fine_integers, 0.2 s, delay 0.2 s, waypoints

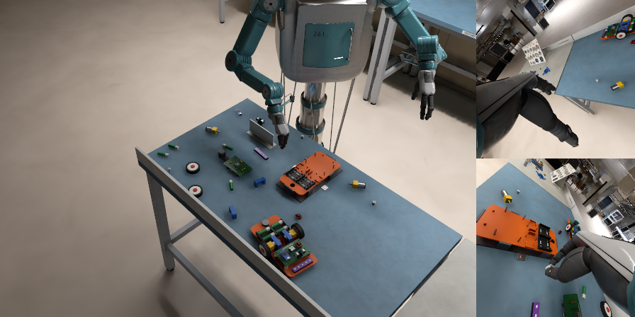R 412 -212 113, 4 1 -100, 99 16 4, 1, tips 15 34 125, 16 55 126, 6 45 63. L 467 279 327, 0 0 -100, -100 0 0, 96, tips 15 12 123, 21 -106 124, 4 -106 125. Base. Camera 1810 -462 1389, -72 4 -69, 5 100 0
41211,-21194,11288,20218,23743,565,111,1543,3421,12461,1605,5550,12576,626,4514,6320,46728,27915,32703,-22216,22205,9,9600,1521,1199,12310,2118,-10566,12424,411,-10620,12530,0,0,0

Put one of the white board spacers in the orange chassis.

43701,-13106,9954,23130,20824,425,0,1606,4184,12188,1740,4643,12274,624,4509,6297,46729,27955,32698,-22220,22206,0,9600,1521,1199,12310,2118,-10566,12424,411,-10620,12530,-2,0,0
